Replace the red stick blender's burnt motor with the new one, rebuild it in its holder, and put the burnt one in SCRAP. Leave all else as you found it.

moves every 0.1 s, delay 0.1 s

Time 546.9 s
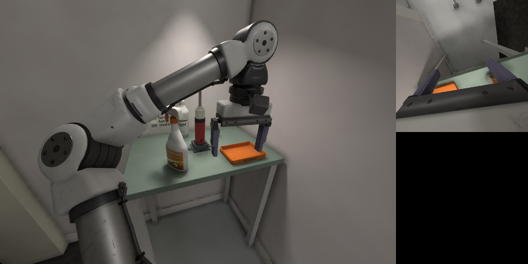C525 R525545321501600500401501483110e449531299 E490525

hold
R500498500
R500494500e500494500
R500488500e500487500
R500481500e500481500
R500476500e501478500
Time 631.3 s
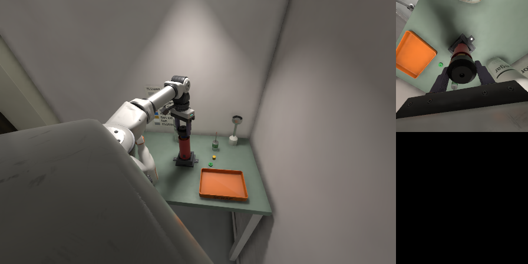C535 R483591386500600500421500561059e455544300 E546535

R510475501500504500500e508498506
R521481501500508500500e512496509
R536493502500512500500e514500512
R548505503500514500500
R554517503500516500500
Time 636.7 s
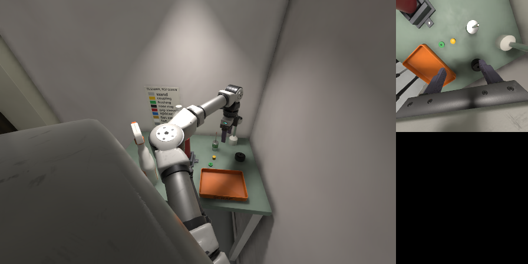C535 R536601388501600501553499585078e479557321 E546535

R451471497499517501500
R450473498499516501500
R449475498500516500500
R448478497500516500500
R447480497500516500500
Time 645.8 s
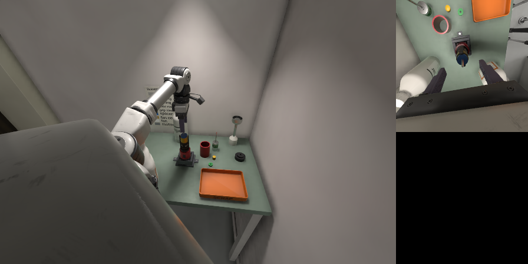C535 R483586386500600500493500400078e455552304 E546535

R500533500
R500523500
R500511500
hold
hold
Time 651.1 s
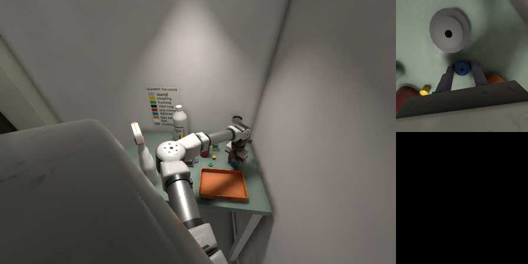C535 R551643377500600500571500429049e478575323 E546535

R501502499
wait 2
R501490499500500500506
R500476499500502500500
R494460501500508500500
R485452502500515500500
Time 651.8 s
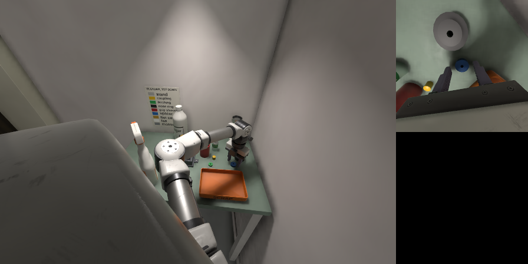C535 R551637376500600500569500428051e478572323 E546535

R476450503500519500500
R468453504499520500500
R463456505499520500500e481484487
R459458506499520500500e480487486
R456461506500521501500
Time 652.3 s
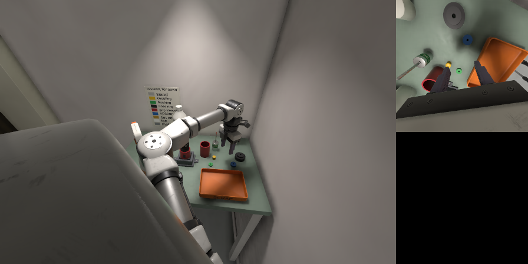C535 R536613379501600500542500409057e470562318 E546535

R454463506500521501500
R453466506499521500500
R452468506499520500500
R451469506500520500500
R450471507500521500500
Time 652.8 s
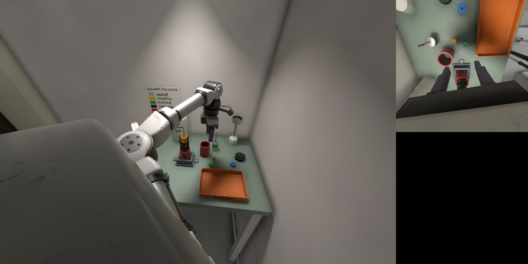C535 R513595382500600500507500400057e461556310 E546535

R449473507500521501500
R449477507500520501500
R452485506500518500500
R459495505499515500500
R474514503500510501500
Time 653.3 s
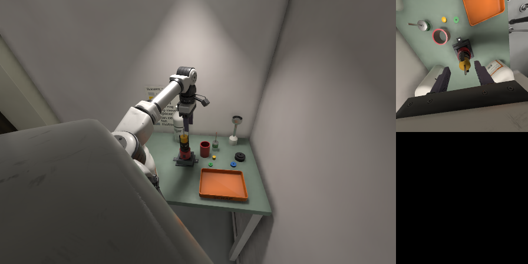C535 R487584385501600500473500404057e455552305 E546535

R489531502500506501500
R498542501
R500541500
R500534500
R500523500
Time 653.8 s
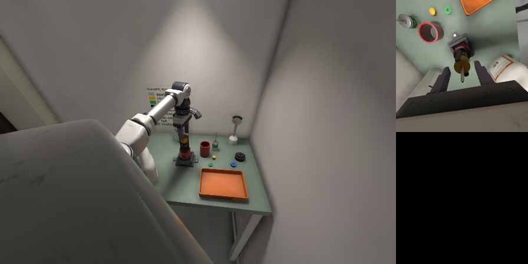C535 R483600386500600500466500406057e451560303 E546535

R500512500
hold
R500500500
hold
R501500500500500500478
hold
R500500500
hold
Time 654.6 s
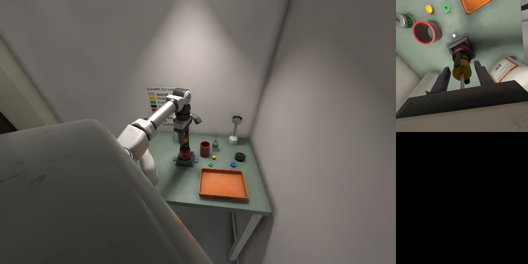C535 R483605386500600500466500406057e450563303 E546535

hold
hold
hold
hold
R500491500500500500494
R500481500
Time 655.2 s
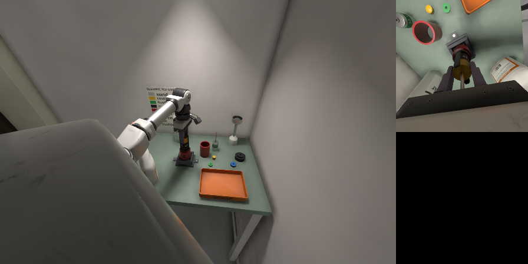C535 R483605386500600500466500406037e450563303 E546535

R501474500
R500474500
R500473500
R500473500
R500473500
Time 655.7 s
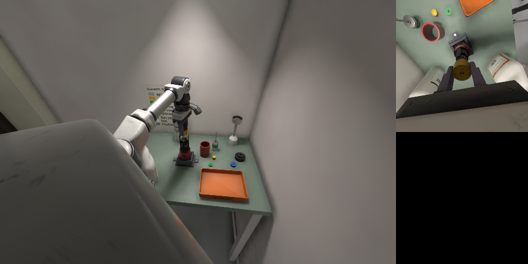C535 R483592386500600500466500406037e452557303 E546535

R501474500
R507475500
R517479498500501500500
R530492497500503500500
R541507496500503500500
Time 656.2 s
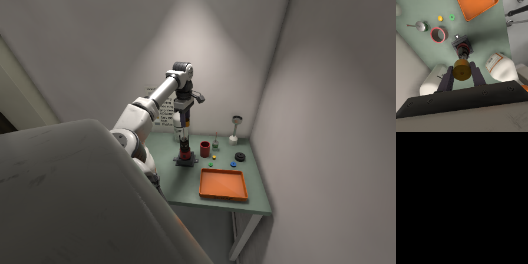C535 R487580385500600500465500406037e456550305 E546535

R547520496500503500500
R547528495500503500500
R545532495500503500500
R542535495500503499500
R540538496500503499500
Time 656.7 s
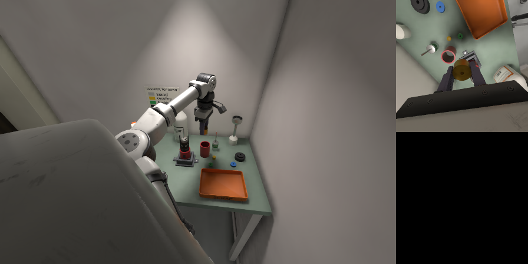C535 R510592383499600500460500408037e460554309 E546535

R537541496500503500500
R535543496500504500500
R532545497500504500500
R529547497500503499500
R525548497500503500500
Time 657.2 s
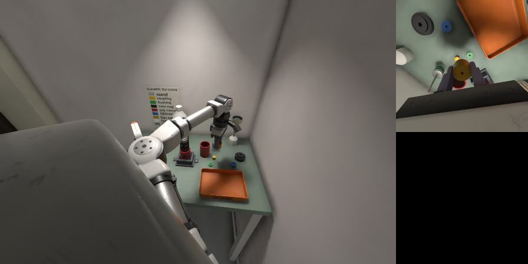C535 R528613381499600500454500411037e465564315 E546535

R519551497500503500500
R514551498500503500500
R508544499500502499500
R503534500
R500523500500501500500
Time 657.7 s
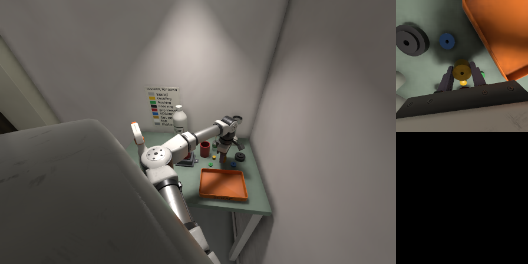C535 R536638380500600500451500413037e469576319 E546535

R500515500
R500507500
hold
R500502500500500500500
hold
R500502500500500500520
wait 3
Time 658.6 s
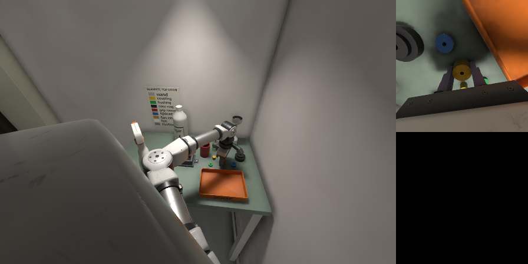C535 R536643380500600500450500413037e469579319 E546535

hold
hold
hold
hold
hold
R500488500
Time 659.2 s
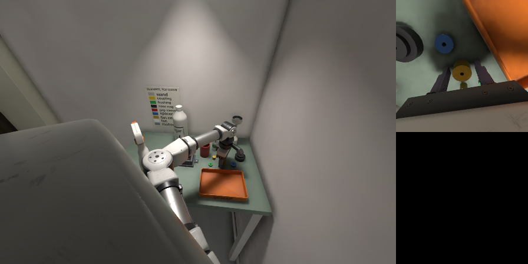C535 R536643380500600500450500413057e469579319 E546535

R499476500
R497466501500498500500
R492463501500495500500e496486497
R484458502500492500500
R474456503500490500500
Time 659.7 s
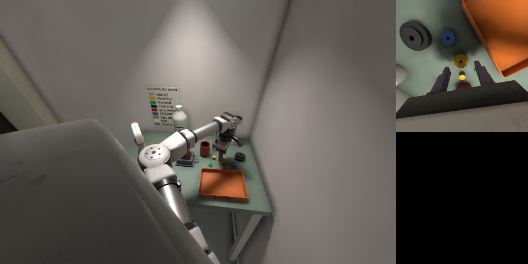C535 R534629380500600500454500411057e468574318 E546535

R468455504500488500500
R465457503500488500500
R464458503500488500500
R463459504500488500500
R461460505500488500500
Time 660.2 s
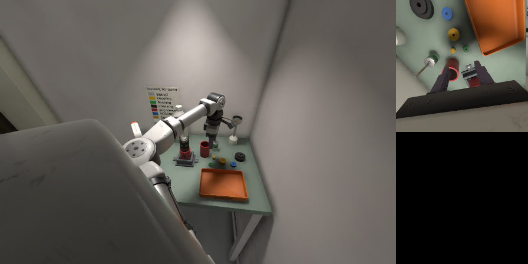C535 R517607382500600500473500404057e461563313 E546535

R460462505500489500500
R459463505500489501500
R458464504499491501500
R457468504500494500500
R457475505500498500500
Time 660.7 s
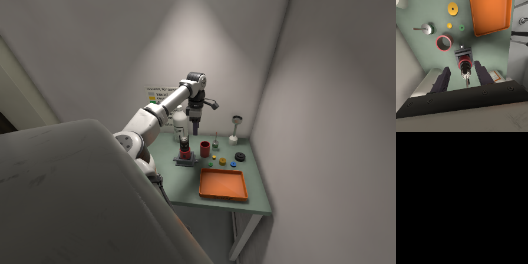C535 R496588384500600500490500400057e457554307 E546535

R464490504
R475505503
R486524501
R494537500
R500542500
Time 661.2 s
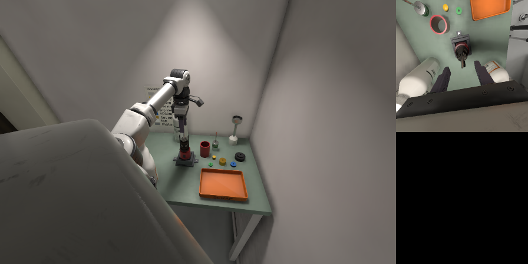C535 R483589386500600500491500400057e454553304 E546535

R501539500
R500531500
R500521500
R500510500
hold
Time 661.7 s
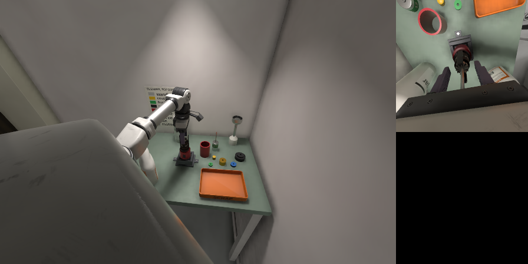C535 R483605386500600500491500400057e450561303 E546535

R500501500
hold
R500500500500500500466
hold
hold
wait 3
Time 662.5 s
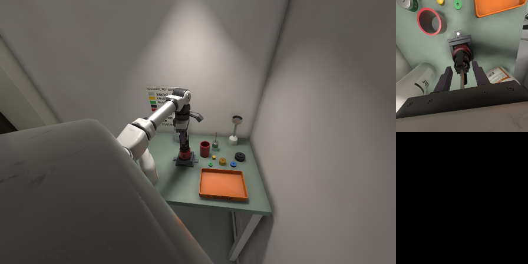C535 R483605386500600500491500400040e450562303 E546535

hold
hold
R500500500500500500494
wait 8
R500499500
R500498500
R500496500
R500496500
R500496500
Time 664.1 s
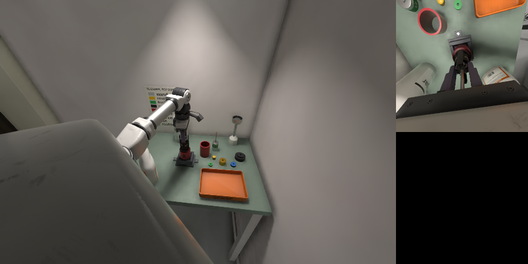C535 R483604386500600500491500400028e450562303 E546535

R500497500
R500496500
R500496500
R500496500
R500496500
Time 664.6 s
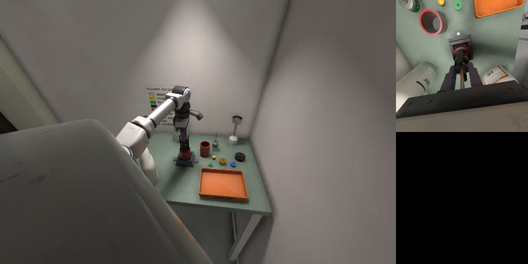C535 R483603386500600500491500400028e450561303 E546535

R500496500
R500496500
R500496500
R500496500
R500496500
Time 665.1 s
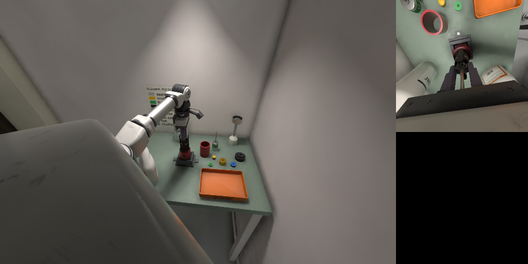C535 R483601386500600500491500400028e450560303 E546535

R500497500
R500497500
R500497500
R500496500
R501496500
